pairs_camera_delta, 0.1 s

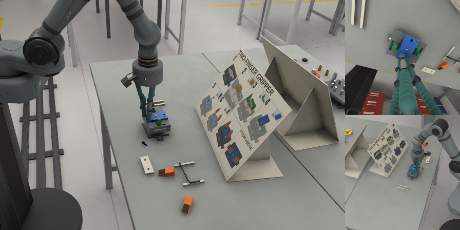R -88 -5 1221, -4 82 57, 99 9 -6, 10. Base. Camera 777, 6 -82 -57

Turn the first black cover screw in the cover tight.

position x=+0 y=+0 z=+0 rotation rx=+0.0 ry=+0.0 rz=+0.2 grip=-10 | base forward=+0 left=+0 turn_left=+0.0
